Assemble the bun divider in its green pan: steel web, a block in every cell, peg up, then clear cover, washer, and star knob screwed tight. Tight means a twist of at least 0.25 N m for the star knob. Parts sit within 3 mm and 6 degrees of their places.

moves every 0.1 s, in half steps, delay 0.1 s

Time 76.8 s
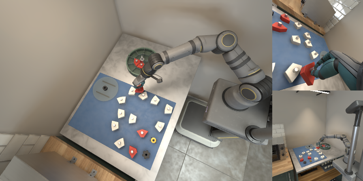C568 R492682328500600500405500468003t513529605i513552605m505538555e592627354

R513482576500550500500
R514482574500550500500
R513482576500550500500
R514482574502550501500
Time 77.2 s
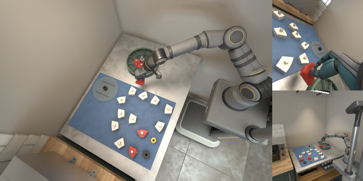C568 R494679340500600500400500496003t513529605i513552605m505538555e597621353

R514484574502550501500
R514484574502550501500
R514484574500550500500e506482489
R513482576500550500500
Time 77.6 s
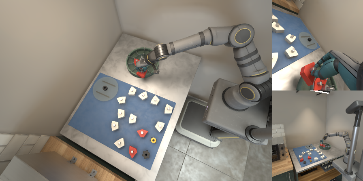C568 R496677352500600500403500525003t513529605i513552605m505538555e599615350

R513482576500550500500
R515482576501550498500
R514482574503548499500
R514484574502548501500
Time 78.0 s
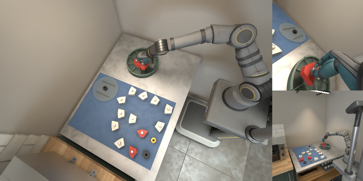C568 R498674365500600500414500551003t513529605i513552605m505538555e599613349

R514486574502550501500
R514486574500550500500
R514490574500550500500
R514498574500550500500
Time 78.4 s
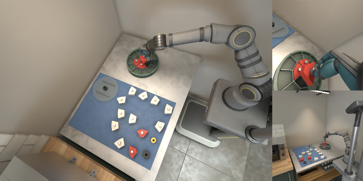C568 R500672377500600500432500573003t513529605i513552605m505538555e597613347

R512518571502550501500
R513544570503550499500e467544506
R510568554503542499500
R506582533500530500500
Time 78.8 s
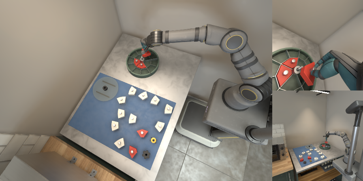C568 R502674388500600500455500589003t513529605i513552605m505538555e592617347

R503576516
R501556504
R502534501502502501500
R502520501
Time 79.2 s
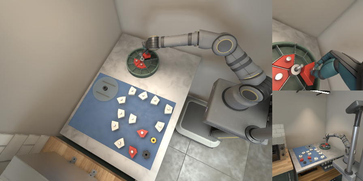C568 R503686393500600500467500594003t513529605i513552605m505538555e588624348

R500512500
R500508500500500500500
hold
hold
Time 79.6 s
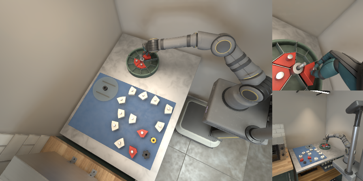C568 R503690393500600501467500595003t513529605i513552605m505538555e588625348

hold
hold
R500496500
R500492500
R502492501499502502500
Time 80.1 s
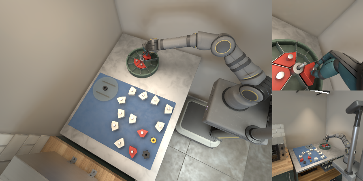C568 R503690393500600500467500595003t513529605i513552605m505538555e588625348

R502494501499504502500
R502502501499504502500
R502506501
R502512501
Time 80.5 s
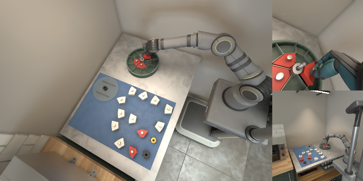C568 R503689393500600500469500595003t513529605i513552605m505538555e588624348

R502514501
R502514501
R500514500
R500514500
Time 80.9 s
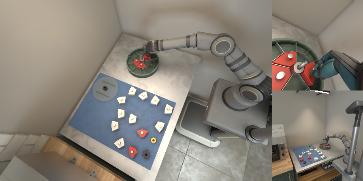C568 R503692393500600500469500595003t513529605i513552605m505538555e588625348

R500514500
R500514500
R500514500
R500514500
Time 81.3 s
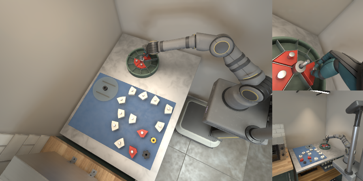C568 R503694393499600500469500595003t513529605i513552605m505538555e587626348

R502512501
R502508501
hold
hold
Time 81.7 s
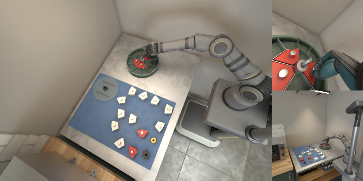C568 R503696393499600500469500595003t513529605i513552605m505538555e587627348

Rt500506498i501495499
R502498501t500502500i500498500
R502496501t500499500i500501500
R499490502t500498500i500501500
R499470502t500498500i500502500
R499446497500498500500t500498500i500502500
R499430477500486500500t500493500i500506500m500500501e522464497
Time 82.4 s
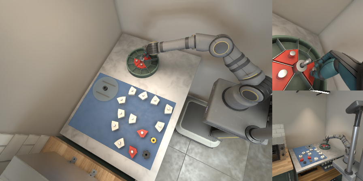C568 R503695393499600500469500595006t513527605i513554606m505538555e587626348

R496430454500474500500t500493500m500501503e533454496
R495446439500462500500i500503500m500499505
R494466435500456500500
R495486433498452499500m500500502
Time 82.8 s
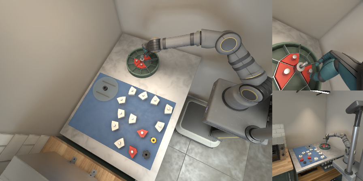C568 R503684387499600500459499591016t512520605i513559606m505538558e591619347

R493496432498450499500m500500502
R495502433498452499500
R495504433500452500500m500499503
R493504432500452500500m500500502
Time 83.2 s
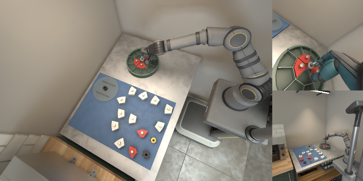C568 R502683376500600500435500576016t512520605i513559606m505537561e596615347

R494506435500452500500e519498513
R492506434498452499500
R493506437498452499500
R494506435498452499500
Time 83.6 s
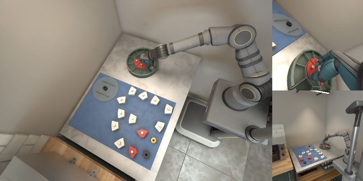C568 R501683365500600500417500556016t512520605i513559606m505537562e599613349

R494504435500452500500
R494504435500452500500
R492504434500452500500
R493506432498450499500
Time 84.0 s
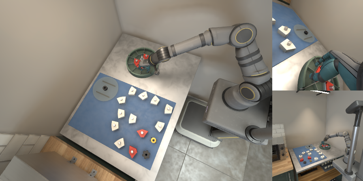C568 R500684354500600500405500532016t512520605i513559606m505537562e600615351

R493506432497450501500
R494506435497452501500e496536524
R494506435500452500500e493540521
R494506435500452500500
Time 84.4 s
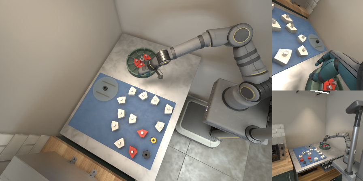C568 R498685343500600500400500504016t512520605i513559606m505537562e600619354

R493506432500452500500
R492508428500452500500
R491510424500454500500
R491516424500462500500
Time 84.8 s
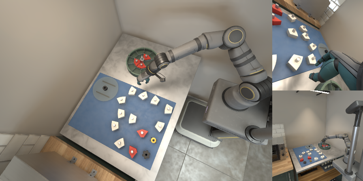C568 R497687332500600500403500477016t512520605i513559606m505537562e598625356

R493522430500474500500
R497524451
R498522474
R501520492
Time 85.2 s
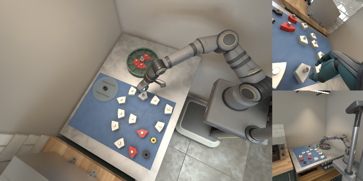C568 R496690320500600501408500460016t512520605i513559606m505537562e593629354

R501516498
R500510500
R500506500
hold
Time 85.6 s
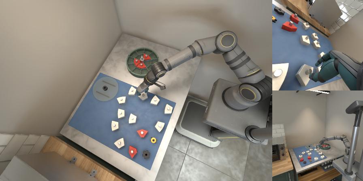C568 R496693319500600501409500459016t512520605i513559606m505537562e592630354

hold
hold
R500516500e498516506
R500532500t500505500i499496500e496522507
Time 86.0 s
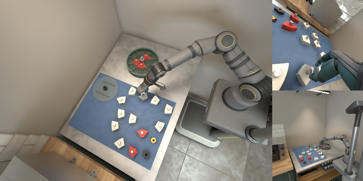C568 R496693319500600501409500460016t512520605i513559606m505537562e592630354

R500542500t500507500i499494500e494522504
R499536502i500494500e495516503
R502524501t500507500i501493500e497508501
Rt500506500i501493500e499506502
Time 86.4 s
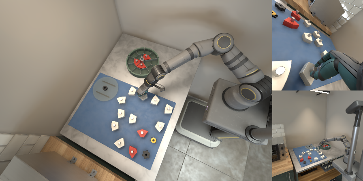C568 R496699319500600500409500460007t512525605i513554606m505537562e591633355

Ri501493500
R499500502498500499500t501505498i501495498
Rt501508497i501492497m500500497
hold
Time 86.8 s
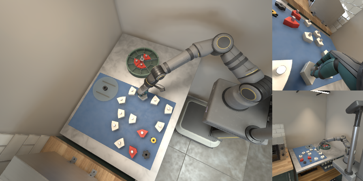C568 R496700319500600500409500460004t513527605i513551606m505537562e591634355

hold
Rm500500497
R500484500
R501458503
R505436518500508500500m500500497
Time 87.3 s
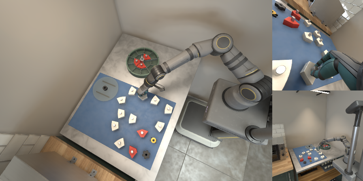C568 R496700319500600500409500460004t513528605i513551606m505537558e591634355

R514428547500522500500
R519438569500536500500
R522458579500546500500
R521476578500548500500
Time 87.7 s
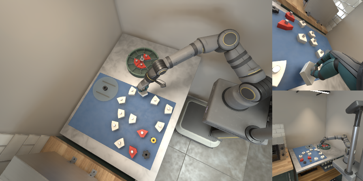C568 R497690325500600500405500468004t513528605i513551606m505537556e595627356

R519488576500550500500
R519492576500550500500
R519494576500552500500e520458483
R519494576500552500500e516464482
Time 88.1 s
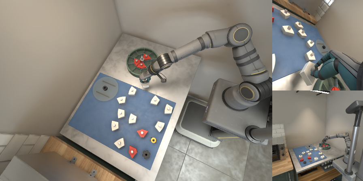C568 R500687337500600500400500496004t513528605i513551606m505537555e601619354

R519494576501552498500e513468481
R520494574503550499500e509470480
R520494574503550499500
R520494574502550501500
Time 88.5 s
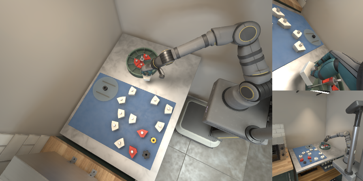C568 R504686350500600499403501525004t513528605i513551606m505537555e603613351

R519494576500552500500
R519494576500552500500
R519494576500552500500
R518494573500550500500
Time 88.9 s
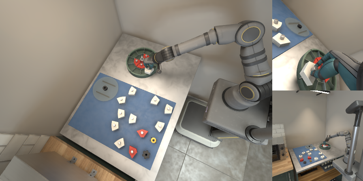C568 R507685362500600499415501552004t513528605i513551606m505537555e604610348

R520494574502550501500
R520496574502550501500e489508501
R520496574503550499500
R521496578501552498500
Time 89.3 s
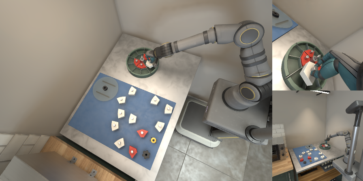C568 R510684374500600500433500574004t513528605i513551606m505537555e602609347

R521496585501552498500
R523502585500544500500
R521514583500532500500
R519520565500520500500
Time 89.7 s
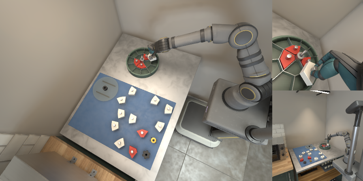C568 R513684387501600499457501590004t513528605i513551606m505537555e600612348

R512522540
R505520516
R501516504
R499512502502500501500
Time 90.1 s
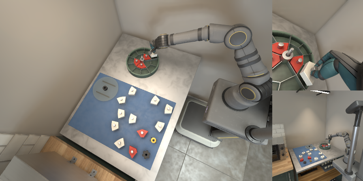C568 R516688396501600499465501594004t513528605i513551606m505537555e598616350

R500508500
hold
hold
hold
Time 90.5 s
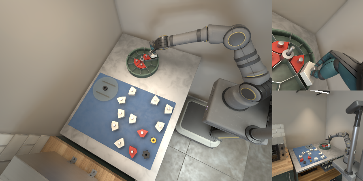C568 R515690396500600500465500594004t513528605i513551606m505537555e598616350

hold
R502502501
R503506499
R503510499500498500500
R502512501
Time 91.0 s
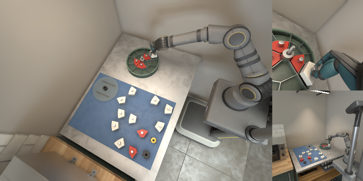C568 R516690395500600500465500594004t513528605i513551606m505537555e598616350

R500514500
R500514500
R500514500
R500514500
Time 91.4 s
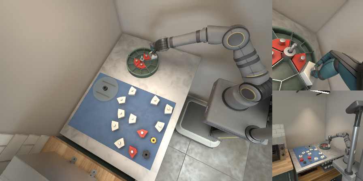C568 R516693395500600500464500593004t513528605i513551606m505537555e598617350

R500514500
R500514500
R500514500e500508506
R500514500e500510506
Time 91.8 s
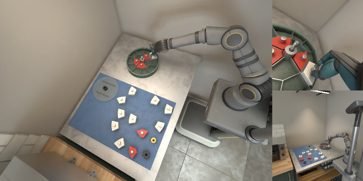C568 R516695395500600500464500593004t513528605i513551606m505537555e597618351

R502514501
R500512500
R500508500
R500504500
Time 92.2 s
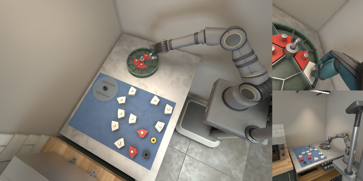C568 R516698395501600500464500593004t513528605i513551606m505537555e597619352

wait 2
R500500500t500503499i501496499
R500498500t500499500i500499500
R500496500i500501500
R501490498t500499500i499502500
R501474490t500498500i500502500
R500456475500498500500t500497500i500503500
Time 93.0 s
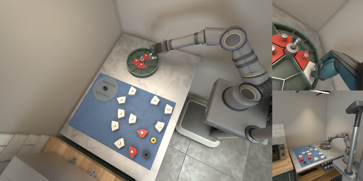C568 R516697395500600500464500593006t512526605i513552606m505537555e597619351

R500454443500486500500t500493500i500508499m500500502
R498462415500472500500i500507499m500501503
R500478405500460500500i500504499m500501503e532454481
R500488410500452500500t500499500m500501503
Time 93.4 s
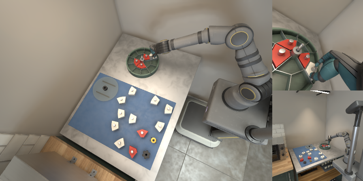C568 R516691388500600500458500591015t512521605i513559605m505537557e599613348

R500494418498450499500i500499500m500500502
R498496422498448499500m500500502
R498496422498450499500
R498498422500448500500m500500501
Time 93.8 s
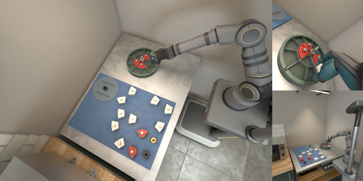C568 R515689374500600500435500576017t512519605i513560605m505538560e604607346

R500498422500450500500
R500498422498448499500m500499501e522494503
R500496422498450499500e522498509
R498498422497450501500
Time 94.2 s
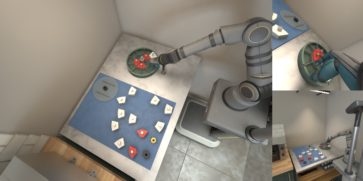C568 R515689361500600501416500554017t512519605i513560605m505537561e608605345

R498498422499450502500m500500501
R498498423499448502500m500500501
R498496423498448499500
R500496424498448499500
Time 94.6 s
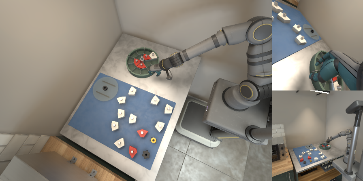C568 R515689348500600501404499528016t512519605i513560605m505537562e610605347

R498496423498450499500
R498496422500450500500e501536534
R498498422500450500500
R500498422500448500500
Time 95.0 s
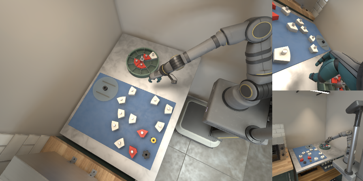C568 R515688335500600500400500499016t512519605i513560605m505537562e611609351

R500498418498448499500
R500500411498450499500
R498506411498462499500
R500514418500474500500
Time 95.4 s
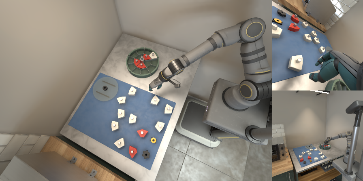C568 R515688321500600500404500470016t512519605i513560605m505537562e609616356

R500518443
R502520469
R501518492
R500514500
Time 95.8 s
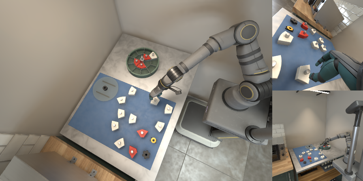C568 R515691310500600501408500460016t512519605i513560605m505537562e604616354

R499510502
R500508500
hold
hold
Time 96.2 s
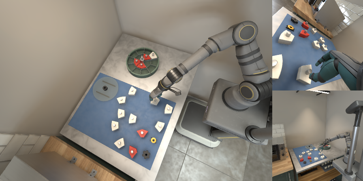C568 R515693310500600500408500460016t512519605i513560605m505537562e603617354

hold
R499498502
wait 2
R499516502e496514507
R499532502498498499500t501505499i500498500e491516508
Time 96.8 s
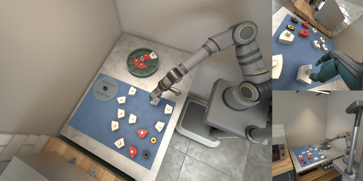C568 R515693310500600500408500460016t512519605i513560605m505537562e603617354

R499540502t501507499i500496500e488516504
R499534502t500506500i500495500e489510501
R500522500499500502500i500495500e492506499
Rt500503500i500495500
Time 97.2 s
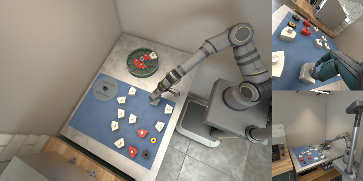C568 R514699310500600500409500459009t513525605i513556605m505537562e602619355

R500502500t500505500i500495500
Rt500505500i500495500
Rt500501500i500499500
Rt501505498i501495498m500500499
Rt501506498i501494498m500500497
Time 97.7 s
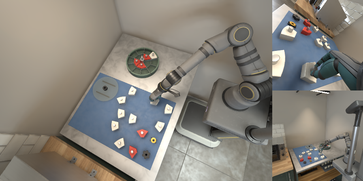C568 R514700310500600499409499459005t513527605i513552606m505537562e601619355

Rt501508498i501492498
R500486500i501493498m500500497
R500462500m500500497
R499436515500506500500
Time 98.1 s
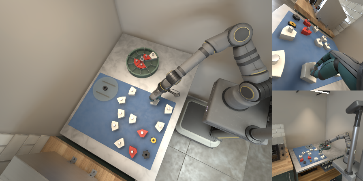C568 R514699310500600500409500459004t513528605i513551605m505537559e601619355

R496414537500514500500
R496418562500526500500m500500497
R494438582500536500500e539472496
R493464592500542500500
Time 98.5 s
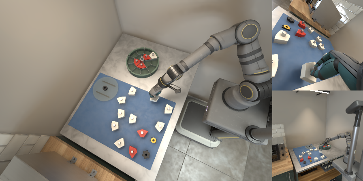C568 R514688315499600500406499465004t513528605i513551605m506537557e606615355

R491482598500546500500
R490492600500548500500
R492498601500548500500
R492498601500548500500
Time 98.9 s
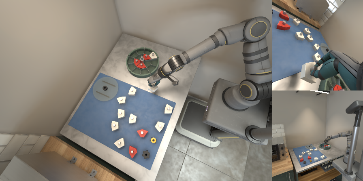C568 R513683330500600500401500490004t513528605i513551605m506537555e611611353

R492498601500548500500e497490489
R490498600500548500500
R490500600500548500500
R490500600500548500500
